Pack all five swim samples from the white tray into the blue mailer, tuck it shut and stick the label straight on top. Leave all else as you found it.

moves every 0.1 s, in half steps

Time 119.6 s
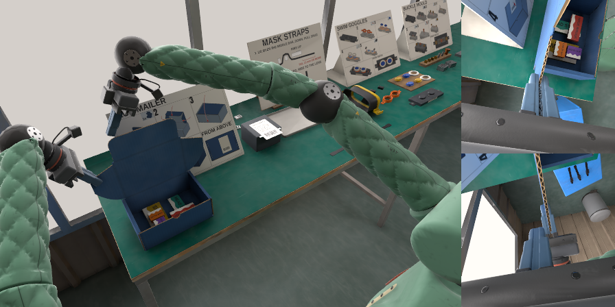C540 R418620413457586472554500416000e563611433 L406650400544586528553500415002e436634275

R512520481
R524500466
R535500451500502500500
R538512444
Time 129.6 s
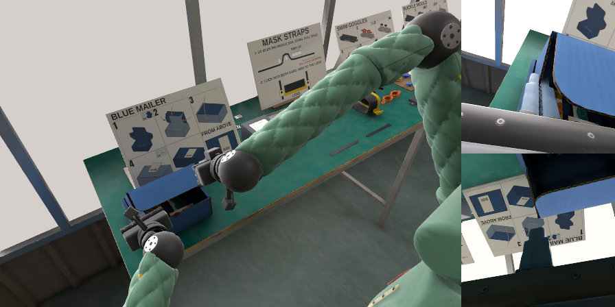C540 R476639402456554571415500447000e610565415 L430664386445529578581495559002e447670220

R418508446497500498500e406528458
R424518451e412528457
R438524460497500500500e422530467
R464536477
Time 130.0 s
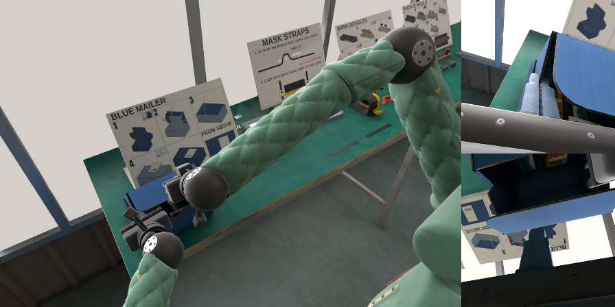C540 R461644393457557570415501447000e594570407 L430664386445529579581495558002e447670220

R488544493 L504498501498500499530
R500530500
hold
R503498500
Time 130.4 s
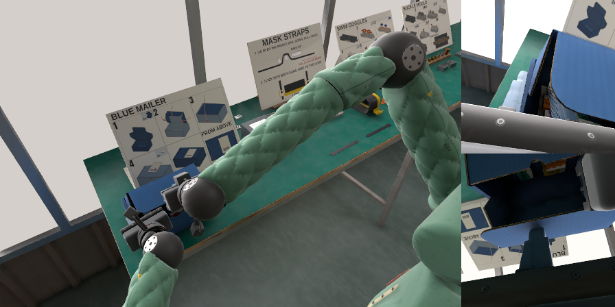C540 R460649393456556570415500447000e590572407 L430665386445529578581495559032e447670221

L505492494
L520484467498504503500
L526476440494508505494
L494476429486508499500
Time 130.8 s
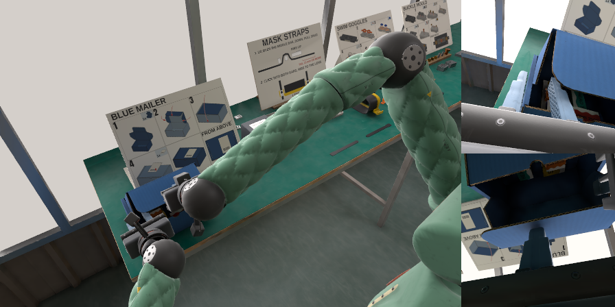C540 R460649392456556570415500447000e590572407 L433662378447531579583498556032e449677216

L450480441477506490491
R503498502 L430482463471508485500
L434482487471510482500
L443480514470514480500
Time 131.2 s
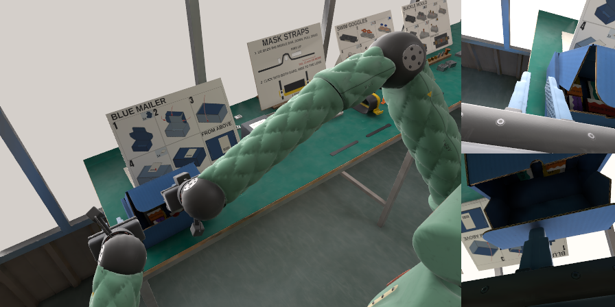C540 R460649393456556570415500447000e590572407 L419659372457551574586499550023e450679215

L453480535471516478504
L457480545471518478500e475396562
L460480545473518476506
L462480546473518476500
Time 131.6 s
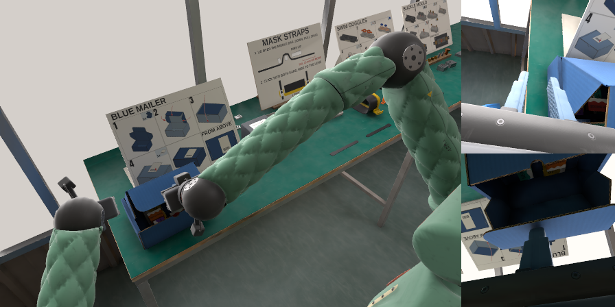C540 R460649393456556570415500447000e590572407 L410656381477571566592493539029e446658226

L465478549474516478504
L474482553473516479500
L482488557473516479521
L491492561474518478500
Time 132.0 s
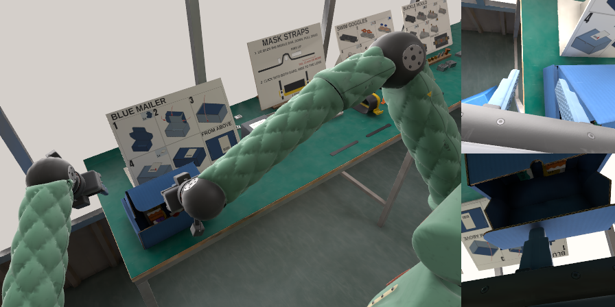C540 R460649393456556570415500447000e590572407 L404653392497585552594485530054e443638244

L498496564476518479522
L507500569476516479500
L516504571475516480521e487462629
L527508574473518479500
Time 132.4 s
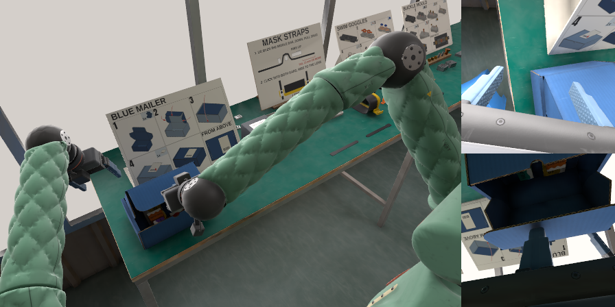C540 R460649393456556570415500447000e590572407 L405654407517592535594474522096e441625268

L535510573474518478506
L549512564476516479500
L565516553476514482500
L584522545476514482500
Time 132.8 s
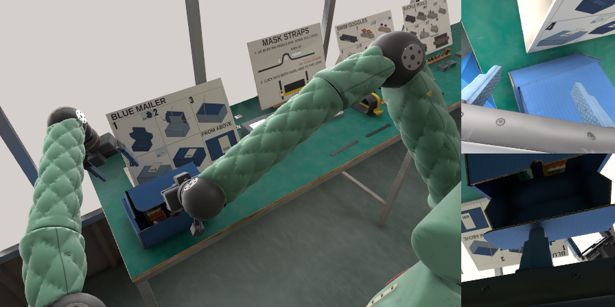C540 R460649393456556570415500447000e590572407 L416658420534593516592464517102e441620291

L595526541479514481500
L599528539479514481500
L600530534479514481503
L586536516484512485500
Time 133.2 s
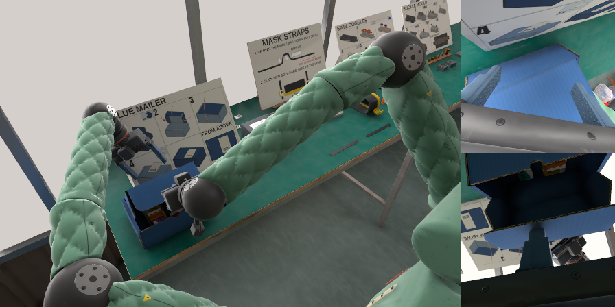C540 R460649393456556570415500447000e590572407 L436665427547588498588454514105e442619305

L568542494489508489500
L546534473
L531522466
L518510473500498500500
